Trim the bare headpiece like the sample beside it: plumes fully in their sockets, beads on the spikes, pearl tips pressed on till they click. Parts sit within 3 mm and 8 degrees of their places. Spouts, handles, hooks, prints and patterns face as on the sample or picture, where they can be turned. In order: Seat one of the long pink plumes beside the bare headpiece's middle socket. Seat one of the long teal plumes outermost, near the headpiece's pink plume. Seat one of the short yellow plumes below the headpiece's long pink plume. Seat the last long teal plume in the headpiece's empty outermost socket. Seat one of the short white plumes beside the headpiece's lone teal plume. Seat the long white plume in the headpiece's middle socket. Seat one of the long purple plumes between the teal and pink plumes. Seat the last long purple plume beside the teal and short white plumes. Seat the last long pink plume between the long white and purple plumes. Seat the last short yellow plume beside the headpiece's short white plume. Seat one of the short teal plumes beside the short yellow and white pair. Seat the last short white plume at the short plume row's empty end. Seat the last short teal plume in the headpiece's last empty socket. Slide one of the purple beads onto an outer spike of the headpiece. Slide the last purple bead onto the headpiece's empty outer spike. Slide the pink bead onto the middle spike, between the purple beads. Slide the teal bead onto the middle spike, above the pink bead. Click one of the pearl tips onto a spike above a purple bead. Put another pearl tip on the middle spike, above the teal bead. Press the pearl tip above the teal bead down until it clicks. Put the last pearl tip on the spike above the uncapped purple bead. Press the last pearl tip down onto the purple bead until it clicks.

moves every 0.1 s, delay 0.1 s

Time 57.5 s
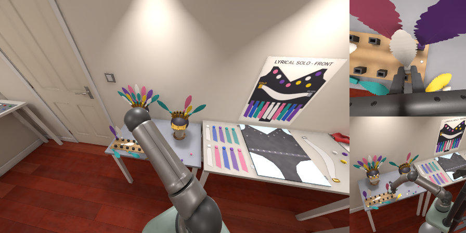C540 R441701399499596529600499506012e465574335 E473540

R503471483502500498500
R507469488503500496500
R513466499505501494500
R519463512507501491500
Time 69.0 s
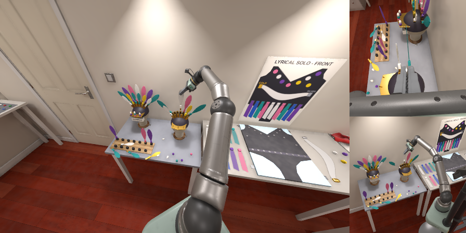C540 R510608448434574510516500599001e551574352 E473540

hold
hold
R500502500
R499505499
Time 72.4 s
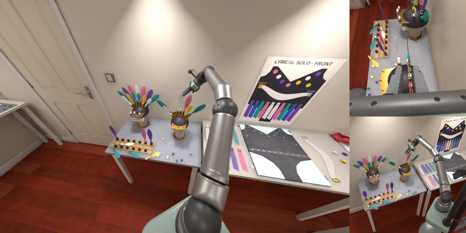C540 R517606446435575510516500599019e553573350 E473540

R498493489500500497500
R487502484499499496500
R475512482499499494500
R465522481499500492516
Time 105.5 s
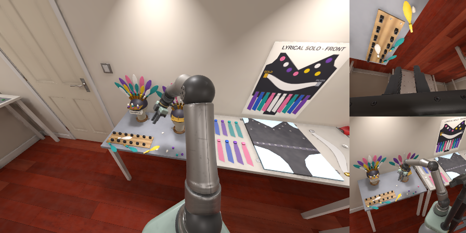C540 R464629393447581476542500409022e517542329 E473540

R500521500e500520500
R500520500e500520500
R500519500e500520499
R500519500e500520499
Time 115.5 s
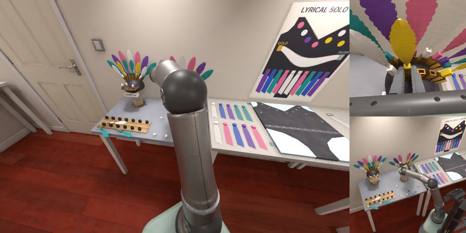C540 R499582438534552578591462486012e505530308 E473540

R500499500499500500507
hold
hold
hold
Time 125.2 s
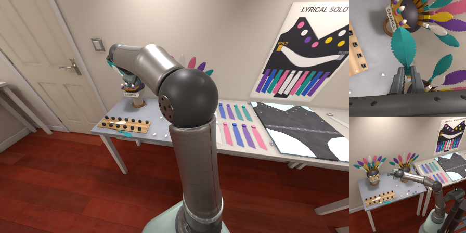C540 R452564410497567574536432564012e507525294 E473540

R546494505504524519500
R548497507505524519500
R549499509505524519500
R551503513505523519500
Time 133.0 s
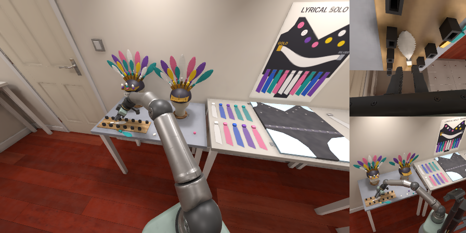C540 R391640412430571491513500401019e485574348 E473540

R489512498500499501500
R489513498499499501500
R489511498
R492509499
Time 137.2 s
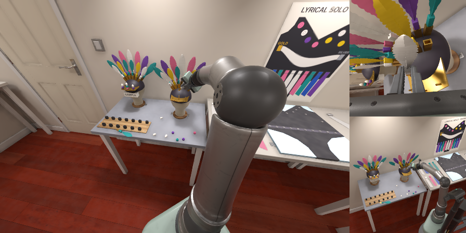C540 R517581424465558574571568480012e530524294 E473540

R542492512507500492500
R531497516505500495500
R516500517503500497500
R507501513502500498500
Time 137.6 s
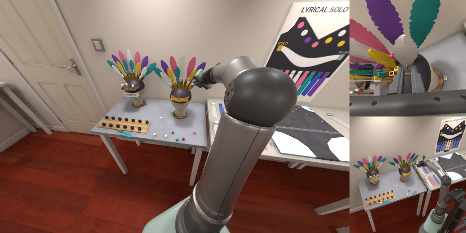C540 R534578431471553579578562487012e537526297 E473540

R501501507
hold
hold
hold
R499502500
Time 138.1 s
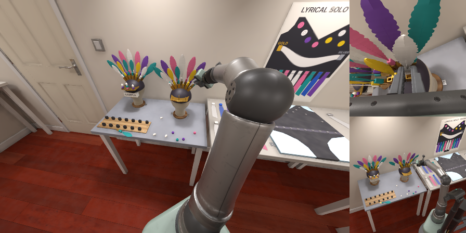C540 R534578433471553580578561488012e538527298 E473540

R497504500501501500500
R496506500
R495507500
R496506501
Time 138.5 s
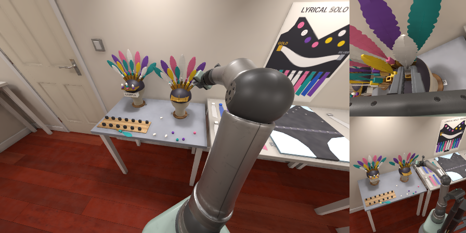C540 R532580433472552581578561488012e538527298 E473540

R496505501
hold
hold
hold
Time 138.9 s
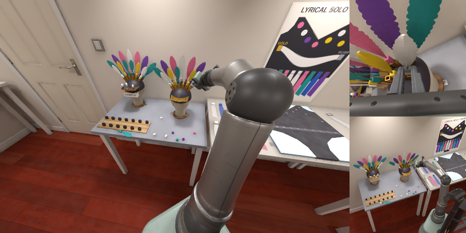C540 R532581433472552581578561488012e538527299 E473540

R496504501
R494507501
R492510502
R491511502
R491511502
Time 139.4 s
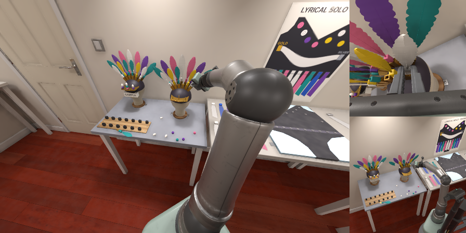C540 R530583433472552581578561488012e538527299 E473540

R492510502
R494508502
R494508502498499500500
hold
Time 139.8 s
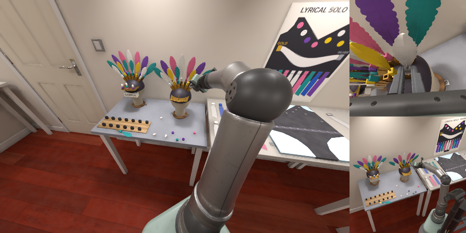C540 R529584434473551582578561488012e538527300 E473540

hold
R495506501
R497504501
R498502500
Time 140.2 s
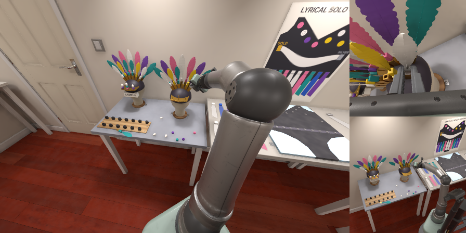C540 R529584433473551581578561487012e538527300 E473540

R499501500499499500510
R499500499499499500507
hold
hold
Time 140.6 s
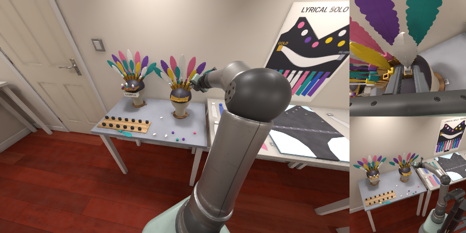C540 R529584433472552581578561487019e538527300 E473540

hold
R502497496
R503494491
R505488482
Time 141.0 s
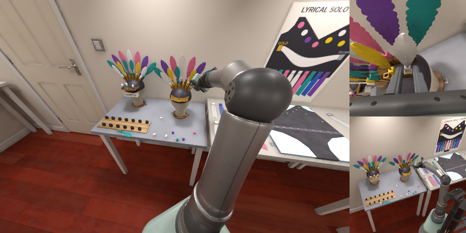C540 R530583431472552580578561487019e537526298 E473540

R505485475
R498486475
R488493480
R474499485
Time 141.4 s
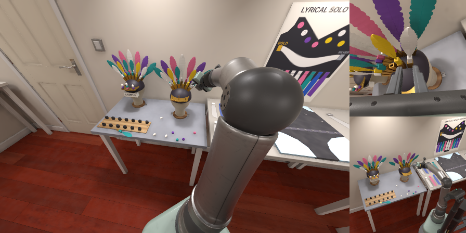C540 R529578421472552580578561487019e530523288 E473540

R462504488
R453510491
R449514493
R447517494
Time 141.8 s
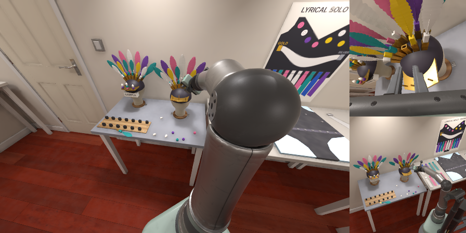C540 R509581417472553580578561487019e524522283 E473540

R449517493499501501500
R455516493497502504500
R461515494494503506500
R465515495492504507500
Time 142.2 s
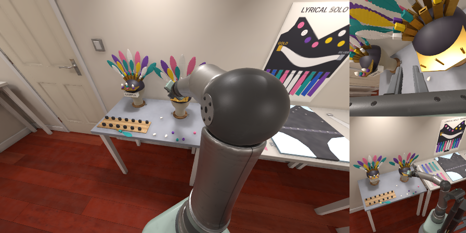C540 R491588414472554579576563484019e523522284 E473540

R467513495491505508500
R470512494490506508500
R472512494490506509500
R467515493488508511500
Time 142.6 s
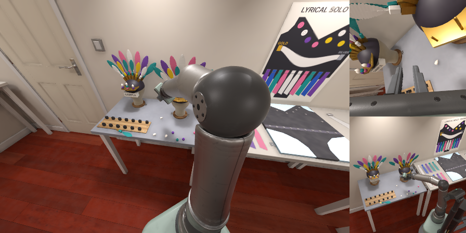C540 R477593411471561573566568469019e520523288 E473540

R459519491483512514500
R453521489480515515500
R454522488479516515500
R456521487479517515500
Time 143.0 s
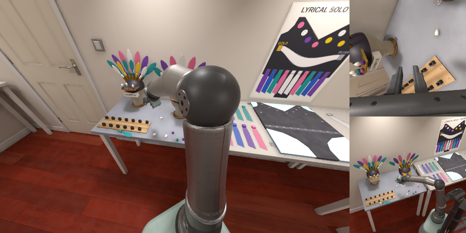C540 R459602407470573561544567441019e514524295 E473540

R457521487479518513500
R458522486479518512500
R458523486479519511500
R458524485479520509500
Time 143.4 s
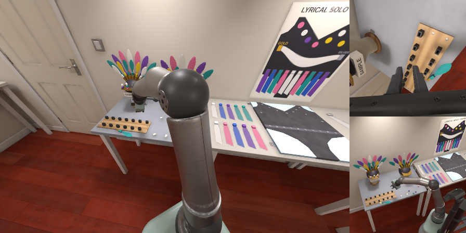C540 R438613400470586541507546411019e502530305 E473540

R456526484479520508500
R457528484480520507500
R457531485481519505500
R460533487483517504500
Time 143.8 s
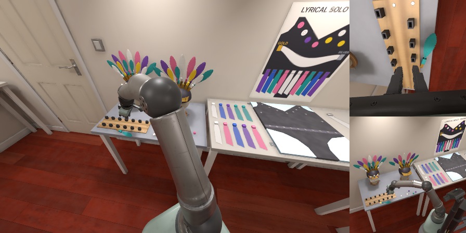C540 R419625393471593522476516404019e489538314 E473540

R468533490487514503500
R478528494491510502500
R487519497495506501500
R495509500
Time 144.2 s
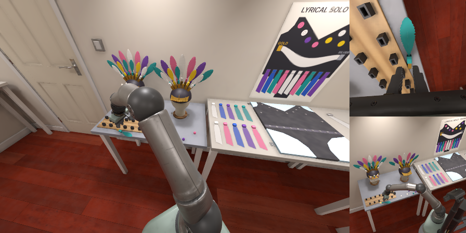C540 R408637390471595513460500408019e480546319 E473540

R498503500
R500501500500500500500
hold
hold
R498503501
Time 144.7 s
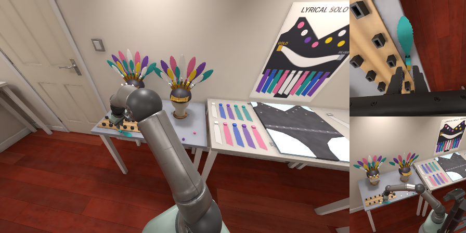C540 R408638390471595513460500408019e479547320 E473540

R495507502
R493512503
R491515504
R492516503
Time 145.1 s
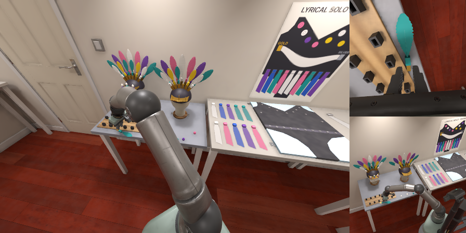C540 R405642391471595513460500408019e476550322 E473540

R494515502500499501500
R496511502
R498508502500500500500
R499504500
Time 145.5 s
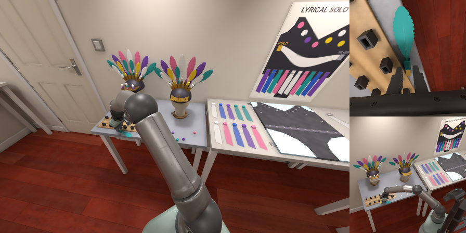C540 R403648392470595512461500408019e475553324 E473540

R500502500
hold
R500500500500500500481
hold
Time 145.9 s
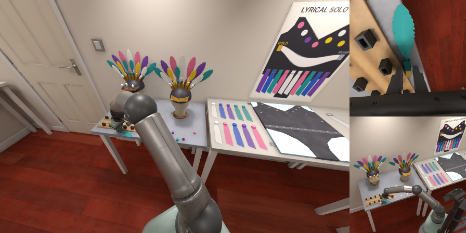C540 R403649392471595513460500408015e474553324 E473540

hold
hold
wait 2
R500495500
R500489500
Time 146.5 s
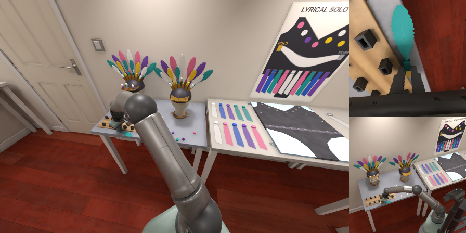C540 R403648392471595512460500408012e475553324 E473540

R501479501500499500500
R503473503500498499500
R509476508500496499500
R515485514499493498500
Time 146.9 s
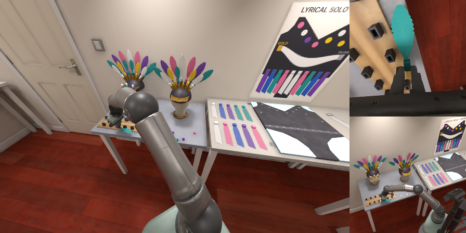C540 R405638394471595512464500407012e477550323 E473540

R523496522499489497500
R529505527499487497500
R527511526499489498500
R521514519499492498500
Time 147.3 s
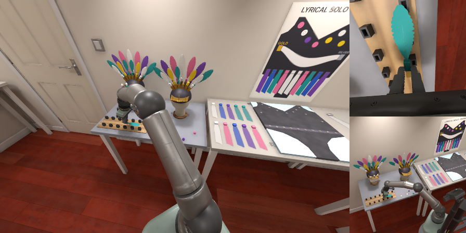C540 R416639404474596505480500402012e482554331 E473540

R511516510500495499500
R504515504
R500512501
R500510500
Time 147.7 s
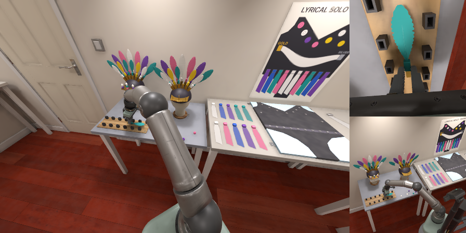C540 R419645407474597504484500401012e482557334 E473540

hold
hold
R500500500
hold
R500500500500500500510
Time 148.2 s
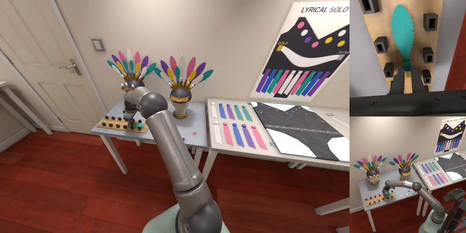C540 R419647407474597504484500401012e482558335 E473540

hold
hold
R501496500
R503491500
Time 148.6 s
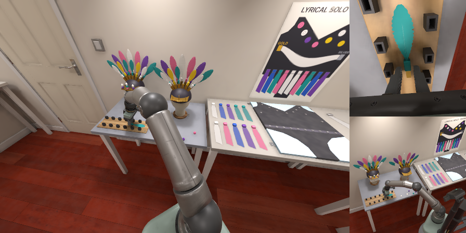C540 R419646407474597504484500401022e482557335 E473540

R505481499500500503500
R507473499501500508500
R509472499503500513500
R511479498503500517500
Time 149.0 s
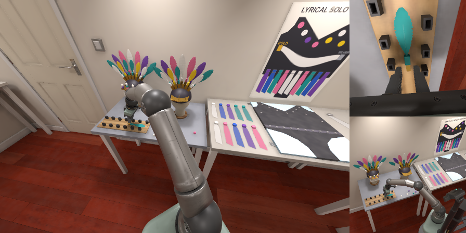C540 R421637407466594506484500401022e490550332 E473540

R512490498503499519500
R512499498503499519500
R508509499502500518500
R506515499502500516500
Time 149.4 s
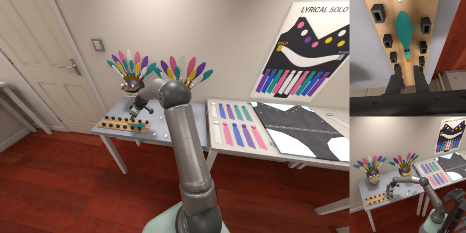C540 R426634406442581509485500401022e506546334 E473540

R503514500502500512500e530510516
R501509500501500507500e520509512
R500505500500500503500
hold
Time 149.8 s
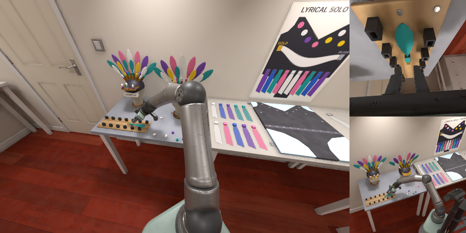C540 R427639406430571511484500401022e515549339 E473540

hold
hold
R497503500
R494506501500499500500
R491510501
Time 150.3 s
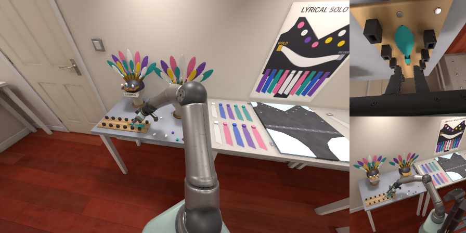C540 R426640406430571511485500401022e514550340 E473540

R488512502500499501500
R487512502
R489512502
R492509501
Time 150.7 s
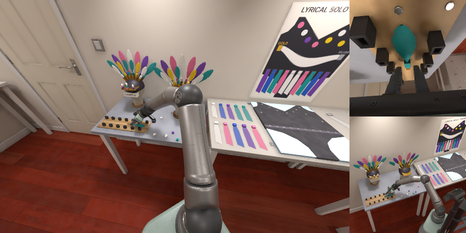C540 R422645406429570510486500401022e512554343 E473540

R494506501
hold
R499501500
R500501500500499500478
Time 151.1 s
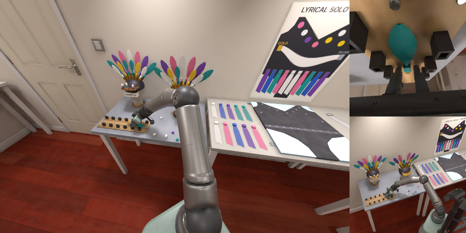C540 R419647407429570510486500401022e511556344 E473540

R500500500
hold
hold
hold
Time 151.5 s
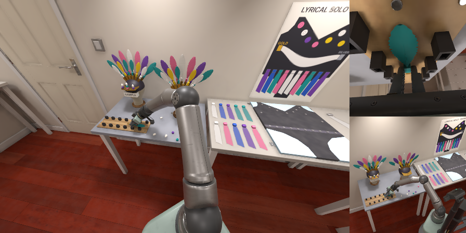C540 R419647407429570509487500401012e511556344 E473540

hold
R500495500
R500487500501500499500
R502475501503500499500
R505465503505499498500
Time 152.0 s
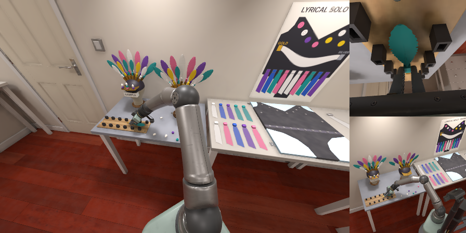C540 R419642407430570511487502401012e510553341 E473540

R514459507509496495500
R522456511514494493500
R532457515519492490500
R538460517521491487500
